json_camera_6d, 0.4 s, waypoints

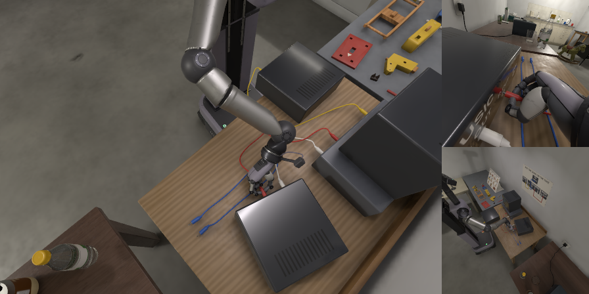R 128 144 758, 23 84 50, -94 33 -12, 2, tips 13 28 90, 15 46 92, 5 38 53, -9 36 47. Base. Camera 1560, -2 -40 -92
{"arm": {"position": [0.128, 0.144, 0.758], "rotation": [0.265, 0.439, -0.858, -0.937, 0.327, -0.122], "gripper": 0.002, "thumb": [0.013, 0.028, 0.090], "index": [0.015, 0.046, 0.092], "middle": [0.005, 0.038, 0.053], "ring": [-0.009, 0.036, 0.047]}, "base": [0.000, 0.000, 0.000]}

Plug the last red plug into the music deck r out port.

{"arm": {"position": [0.134, 0.155, 0.754], "rotation": [0.265, 0.439, -0.859, -0.937, 0.328, -0.121], "gripper": 0.000, "thumb": [0.018, 0.045, 0.081], "index": [0.019, 0.031, 0.082], "middle": [0.005, 0.038, 0.054], "ring": [-0.009, 0.035, 0.049]}, "base": [0.001, 0.000, 0.000]}
